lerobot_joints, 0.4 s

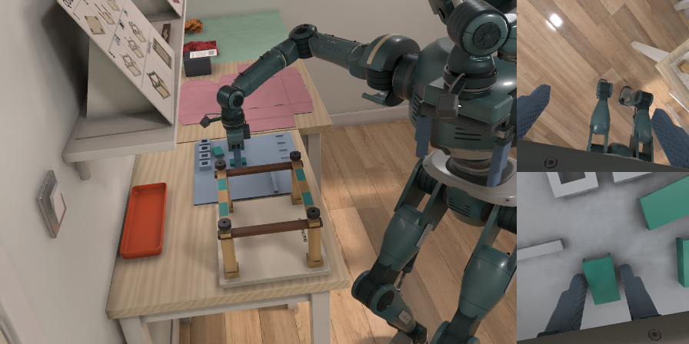R joints 81 98 -97 99 89 -74 37, 316 -550 18, 0 0 -100, -58 -82 0, 38. L joints 144 33 -119 78 -48 104 -141, 450 214 398, 0 0 -100, 0 -100 0, 110. Torso joints 333. Base. Camera 1086 547 840, -51 -66 -55, -76 65 -8
{"right_j1.pos": 80.8, "right_j2.pos": 97.8, "right_j3.pos": -96.9, "right_j4.pos": 99.4, "right_j5.pos": 88.6, "right_j6.pos": -74.0, "right_j7.pos": 36.9, "right_grip.pos": 34, "left_j1.pos": 144.4, "left_j2.pos": 32.9, "left_j3.pos": -119.3, "left_j4.pos": 78.3, "left_j5.pos": -48.1, "left_j6.pos": 103.6, "left_j7.pos": -141.3, "left_grip.pos": 100, "t1.pos": 333.5, "forward.pos": 0.0, "left.pos": 0.0, "turn_left.pos": 0.0}

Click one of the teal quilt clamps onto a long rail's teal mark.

{"right_j1.pos": 80.9, "right_j2.pos": 97.9, "right_j3.pos": -96.8, "right_j4.pos": 99.4, "right_j5.pos": 88.6, "right_j6.pos": -74.1, "right_j7.pos": 36.9, "right_grip.pos": 0, "left_j1.pos": 144.4, "left_j2.pos": 32.9, "left_j3.pos": -119.3, "left_j4.pos": 78.3, "left_j5.pos": -48.1, "left_j6.pos": 103.6, "left_j7.pos": -141.3, "left_grip.pos": 100, "t1.pos": 333.5, "forward.pos": 0.1, "left.pos": -0.1, "turn_left.pos": 0.0}
